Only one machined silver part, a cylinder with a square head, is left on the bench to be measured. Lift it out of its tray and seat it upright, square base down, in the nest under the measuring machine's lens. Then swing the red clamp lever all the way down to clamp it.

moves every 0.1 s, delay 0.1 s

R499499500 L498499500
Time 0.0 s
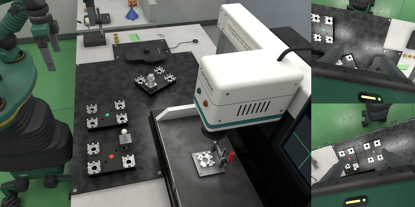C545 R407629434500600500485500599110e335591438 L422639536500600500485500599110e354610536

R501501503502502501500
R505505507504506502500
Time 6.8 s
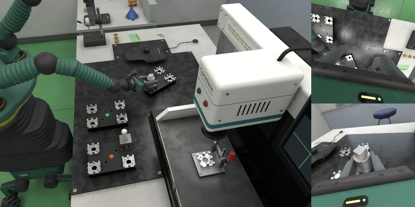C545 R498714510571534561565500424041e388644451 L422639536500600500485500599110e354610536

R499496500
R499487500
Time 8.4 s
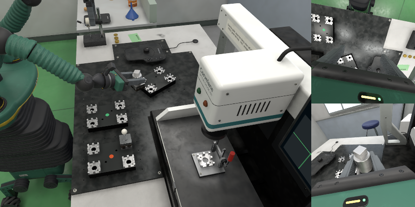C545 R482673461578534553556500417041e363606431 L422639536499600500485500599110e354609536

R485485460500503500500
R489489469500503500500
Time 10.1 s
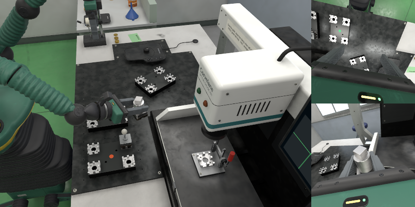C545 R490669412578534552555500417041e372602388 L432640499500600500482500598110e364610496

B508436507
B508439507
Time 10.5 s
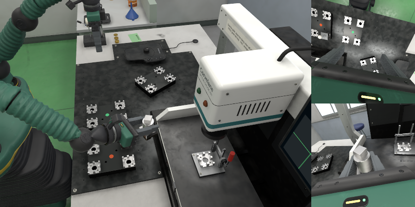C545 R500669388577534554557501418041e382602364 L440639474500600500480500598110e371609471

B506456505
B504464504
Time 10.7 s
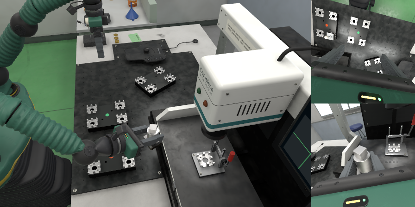C545 R504669380577534554558501418041e385602354 L443639465499600500479500598110e374609462

B503473503
B502483502
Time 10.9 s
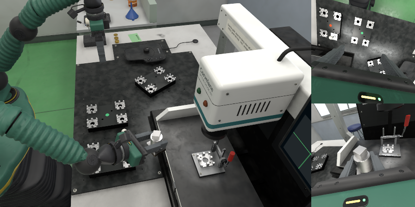C545 R506669375576534555558501419041e387602349 L445639460499600500479500598110e376609457

hold
hold
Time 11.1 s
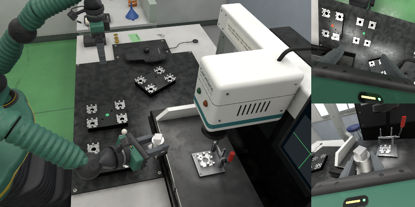C545 R506669373576534555558501419041e388602347 L445639458499600500479500598110e376609455

hold
hold
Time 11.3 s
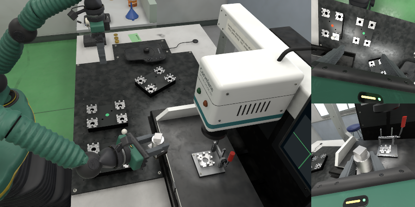C545 R506669375576534555558500419041e388602348 L445639460500600500479500598110e376609455

hold
hold
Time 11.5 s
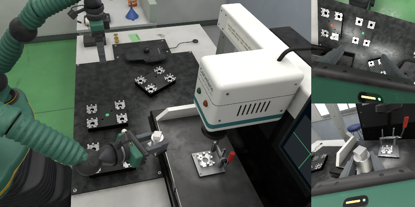C545 R506669375576534555558500419041e388602347 L445640461500600500479500598110e376609455

hold
hold
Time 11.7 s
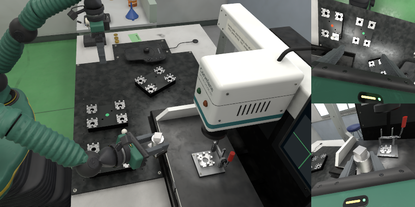C545 R506669374576534555558501419041e388602347 L445640459500600500479500598110e377609455

hold
hold
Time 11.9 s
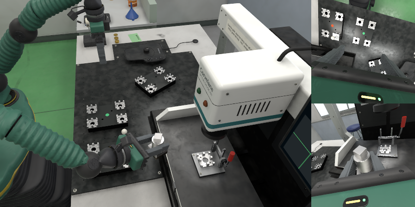C545 R506669374576534555558501419041e388602347 L445639459500600500479500598110e377609455

R512498500500504500500
R528499498500509500500
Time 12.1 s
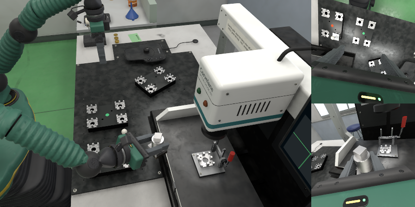C545 R508669374578534553556501417041e390603347 L445639460500600500479500598110e377609455

R542500496500513500500
R550500496500515499500
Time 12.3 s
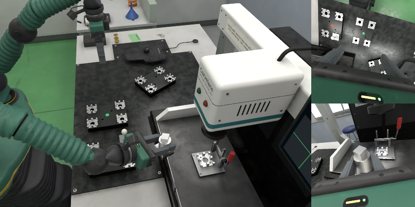C545 R517670373582535546549501413041e394606349 L445639460500600500479500598110e377609455

R553500495500516499500
R552500496500516500500
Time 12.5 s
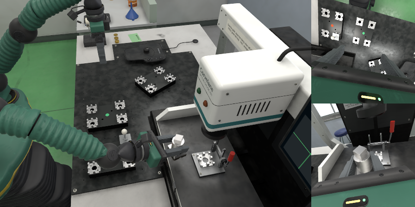C545 R530671372587535536538501408041e400612351 L445640460500600500479500598110e377609455

R547501497500514500500
R540503498500511499500
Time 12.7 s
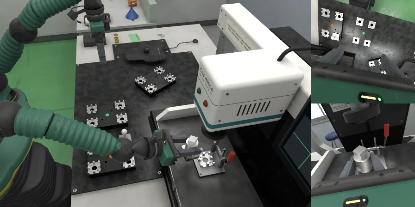C545 R541672371590535527529501404041e406618352 L445639460500600500479500598110e376609455

R530504499500507499500
R519504500
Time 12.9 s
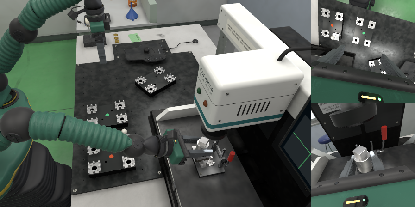C545 R548674371591535522524501403041e411625353 L445640460500600500479500598110e376609455

R508500499
R500497499500501499500
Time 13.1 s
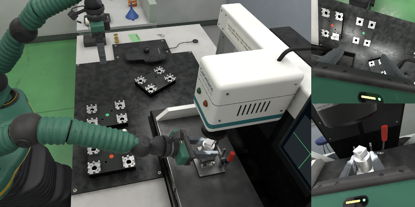C545 R551675371591535522523501403041e413629352 L445640460500600500479500598110e376609455

R497495500
hold
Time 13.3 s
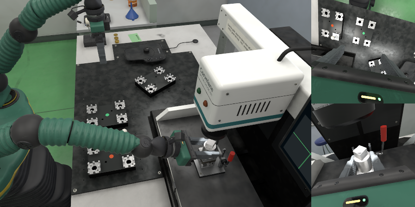C545 R551675370591535521522501402041e413629352 L445639460500600500479500598110e376609455

hold
R496498501
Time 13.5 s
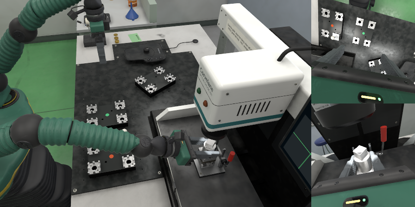C545 R551675370591535521522501402041e413629353 L445639460500600500479500598110e376609455

R496500500499500499500
R496500500
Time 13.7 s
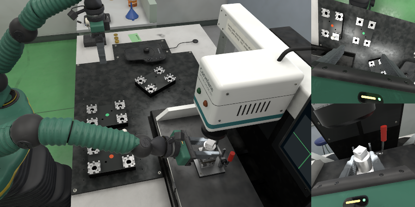C545 R551675370592534521522500402041e413629353 L445639460500600500479500598110e376609455

R496501500
R496500501
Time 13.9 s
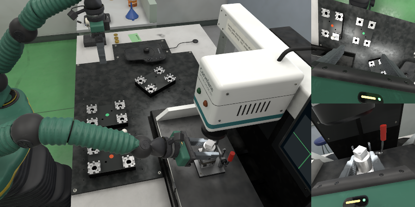C545 R551676370592534521522500402041e413629353 L445639460500600500479500598110e376609455

R497500501
R497500501
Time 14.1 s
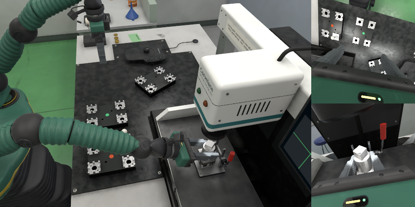C545 R551677370592534521522500402041e413629354 L445639460500600500479500598110e376609455

R497500501
hold
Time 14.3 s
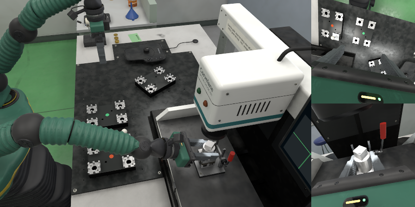C545 R551677370592534520522500402041e413629354 L445639460500600500479500598110e376609455

hold
R497500501500500500521
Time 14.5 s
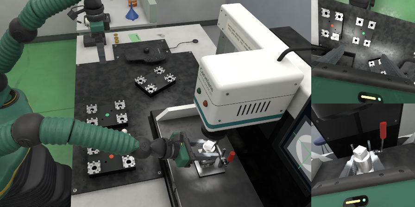C545 R551677370592534520522500402041e413629354 L445639460500600500479500598110e376609455

hold
hold
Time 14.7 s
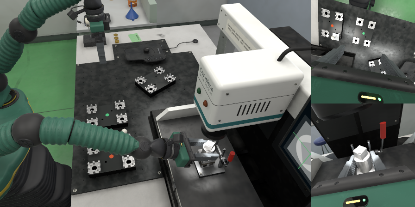C545 R551677370592534520522500402059e413629354 L445639460500600500479500598110e376609455

R498499501
R496499501
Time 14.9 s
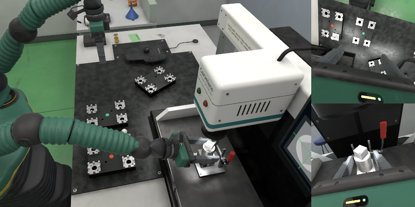C545 R551677370592534520522500402062e413629354 L445639460500600500479500598110e376609455

R485496498
R472492495500499499497
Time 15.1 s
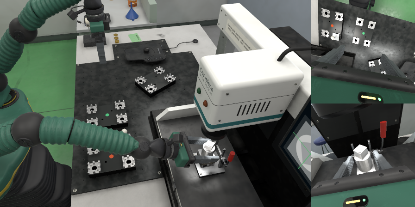C545 R549677370592534520522500402062e412627355 L445640460499600500479500598110e377609455

R464486488500500498500
R466482481501500496496
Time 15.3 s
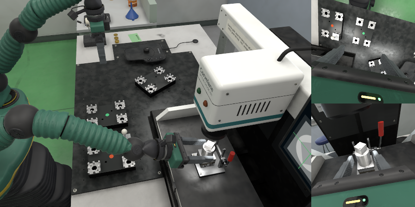C545 R541675367592533521522500402059e407619357 L445639460499600500479500598110e377609455

R488477470502500490500
R513475463503500486496
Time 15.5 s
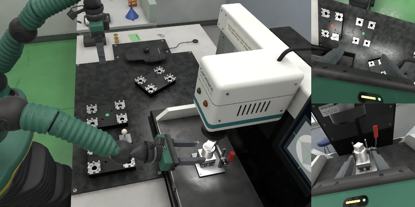C545 R538670362594526521522500402055e404616356 L444639460500600500479500598110e377609455

R532479472502500489500
R541484486502500493496 L500500499
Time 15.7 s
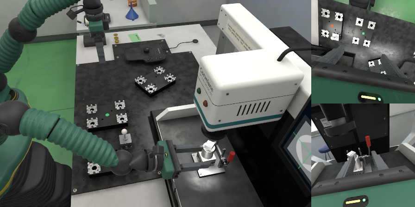C545 R544666355596518522522500402051e408621353 L445639460500600500479500598110e377609455

R540489499501500496500
R535493505500500498496
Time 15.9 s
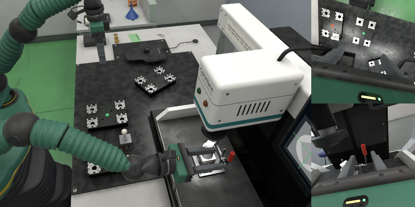C545 R554664354596515522523500403047e413630350 L445640459500600500479500598110e376609455

R527496506
R520499504500501499496
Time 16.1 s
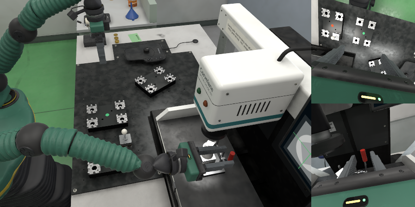C545 R560663356596515522523500403043e417638349 L445639459500600500479500598110e376609455

R510499502
R502498501500500499496
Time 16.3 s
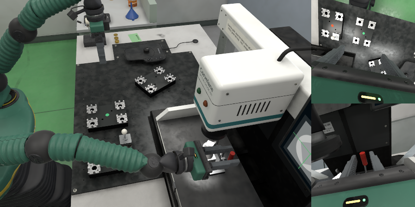C545 R563664356596515522522500402039e419644349 L445640459500600500479500598110e376609455

R498496501500500499500
R497497501500500499496
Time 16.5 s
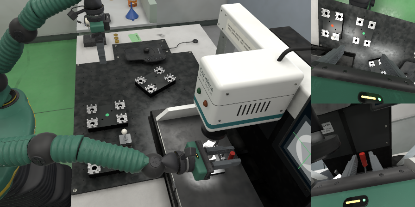C545 R563664356597514522522500403035e420645349 L445639459500600500479500598110e376609455

hold
R498499501500500500496
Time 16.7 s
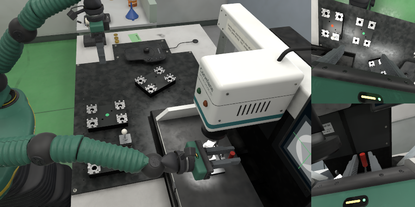C545 R563663356597514522522500403031e420645349 L445639460500600500479500598110e376609455

hold
R497498501500500500496
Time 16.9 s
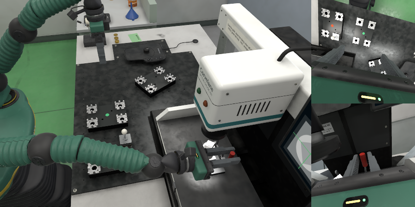C545 R564664356597514522522500403027e420645349 L445639460500600500479500598110e376609455

hold
R497498501500500500496
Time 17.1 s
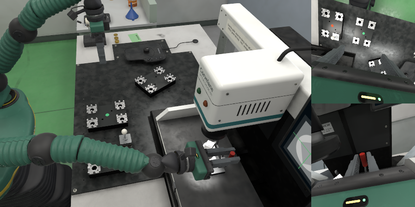C545 R563663356597514522522500403023e420645349 L445639460500600500479500598110e376609455

hold
R498498501500500500496
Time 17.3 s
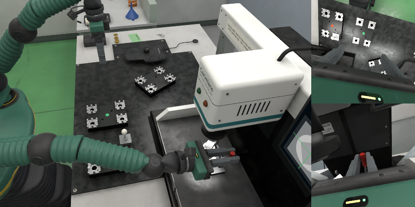C545 R563664356596514522522500403019e420645349 L445639460500600500479500598110e376609455

hold
R497498502500500500496
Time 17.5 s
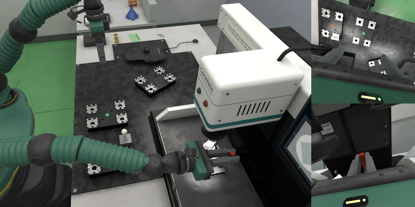C545 R564663356596514522522500403015e420645349 L445639459500600500479500598110e376609455

hold
R497498502500500500496
hold
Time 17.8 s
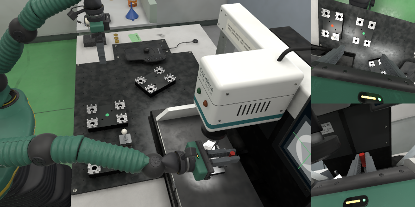C545 R564663356597514522522500402015e420645349 L445639459500600500479500598110e376609455

hold
R492499501500500502500
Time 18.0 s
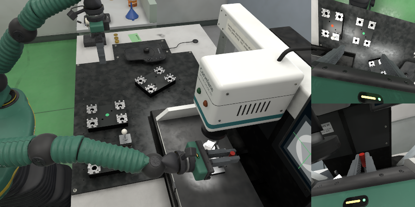C545 R564663356597514522522500402015e420645349 L445639459500600500479500598110e376609455

R487500500499500505500
R481502499498500509500
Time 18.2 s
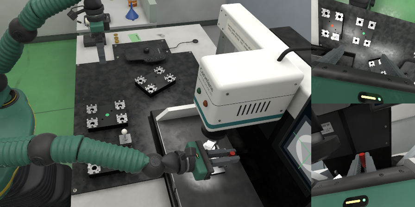C545 R563664356596516522522499402015e419642350 L445640459499600500479500598110e376609455

R477505498498500511500
R475508498498499513500
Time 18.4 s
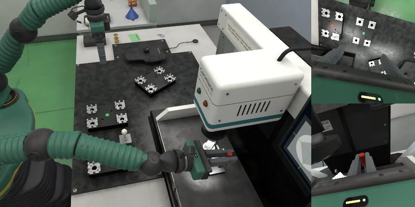C545 R560664355595523521522499402015e417636351 L445640459499600500479500598110e376609455

R475511497498499514505
R476515498497499515500
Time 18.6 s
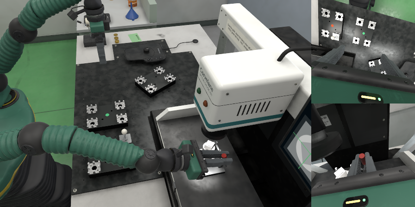C545 R556666354593531520522499402015e415632352 L445639459500600500479500598110e376609455

R477518498498500515500
R479521498498500515500
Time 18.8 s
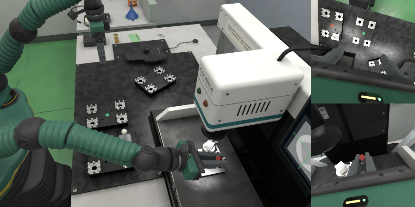C545 R552669353590539519521499402015e414630355 L445639459500600500479500598110e376609455

R483522498498499515500
R486523499497499515500
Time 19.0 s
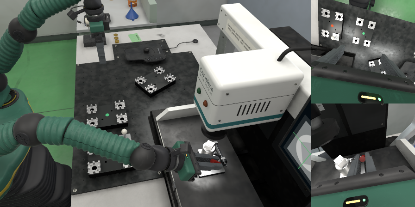C545 R549673353586548518521499402015e414631356 L445639460500600500479500598110e376609455

R490522500497500513505
R493521500499500512500
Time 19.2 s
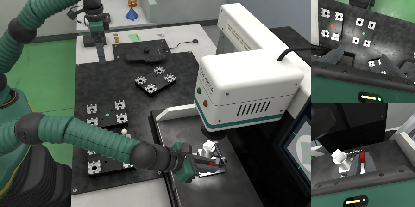C545 R547676352582555517522499402015e415633357 L444639460500600500479500598110e377609455

R496519501499499510500
R498515501
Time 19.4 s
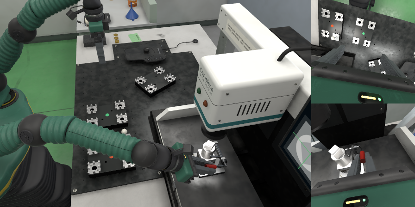C545 R546679352578560517521500402015e417636357 L444639460500600500479500598110e377610455

R500509502499499503500
hold
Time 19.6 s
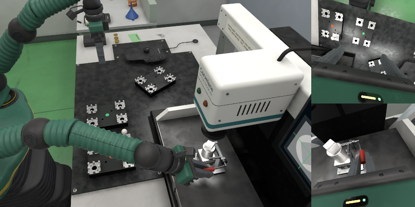C545 R545684352575564517522500402015e417637357 L445640459500600500479500598110e377610455

hold
R501496502
